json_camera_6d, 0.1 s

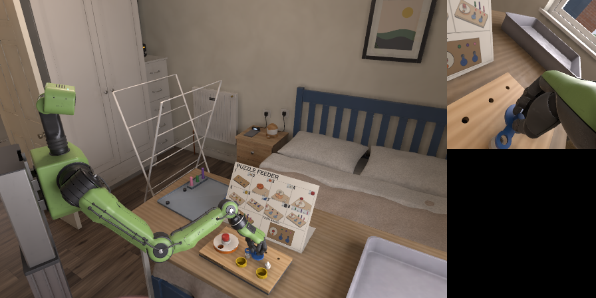R 129 408 1248, 5 90 43, 94 11 -32, 7, tips 15 36 124, 24 57 126, 6 59 126, -10 43 56. Base. Camera 995, -2 -90 -44
{"arm": {"position": [0.129, 0.408, 1.248], "rotation": [0.338, -0.421, 0.842, 0.940, 0.106, -0.324], "gripper": 0.007, "thumb": [0.015, 0.036, 0.124], "index": [0.024, 0.057, 0.126], "middle": [0.006, 0.059, 0.126], "ring": [-0.010, 0.043, 0.056]}, "base": [0.000, 0.000, 0.000]}

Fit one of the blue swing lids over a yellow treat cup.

{"arm": {"position": [0.130, 0.419, 1.254], "rotation": [0.321, -0.423, 0.847, 0.945, 0.092, -0.313], "gripper": 0.000, "thumb": [0.016, 0.045, 0.121], "index": [0.023, 0.052, 0.124], "middle": [0.006, 0.055, 0.123], "ring": [-0.010, 0.043, 0.056]}, "base": [0.000, 0.000, 0.000]}
